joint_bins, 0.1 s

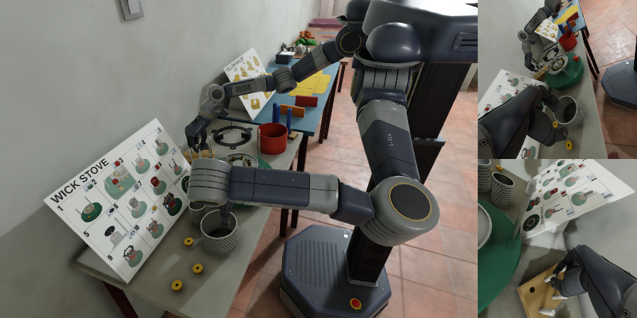R joints 15 55 -61 52 61 -53 -25, 631 -35 83, 0 0 -100, 66 75 0, 0, tips 15 38 124, 16 57 125, 7 44 72, -10 40 63, -21 39 57. L joints 84 71 -79 80 106 -91 -80, 405 400 204, 0 0 -100, -25 97 0, 39, tips 15 -20 124, 23 -73 126, 6 -74 126, -10 -40 65, -21 -39 60. Torso joints 632. Base. Camera 265 828 700, 18 -78 -59, -98 -20 -4

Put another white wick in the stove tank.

130 131 129 134 126 122 134 1 128 128 128 128 128 128 128 128 127 128 128 128 129 129 127 128 128 128 128 128 128 128 104 128 128 128 128 128 128 128 128 128 128 128 128 128 128 128 128 128 128 128
